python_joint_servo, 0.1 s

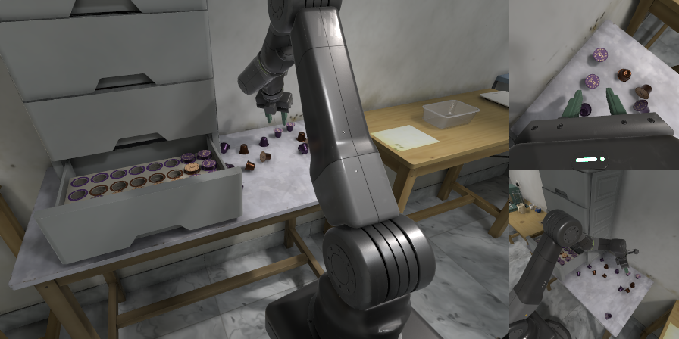R joints 8 50 71 -24 42 -122, 706 -216 85, 29 -32 -90, -76 -64 -1, 45. Torso joints 324. Base. Camera -117 287 536, 74 -37 -57, -45 -89 -1
arm.servo_j([0.145, 0.869, 1.233, -0.424, 0.734, -2.138])
arm.gripper.move(0.045)
torso.move(0.324)
base.move(0.000, 0.000, 0.000)

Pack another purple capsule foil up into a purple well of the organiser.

arm.servo_j([0.166, 0.945, 1.121, -0.388, 0.784, -2.190])
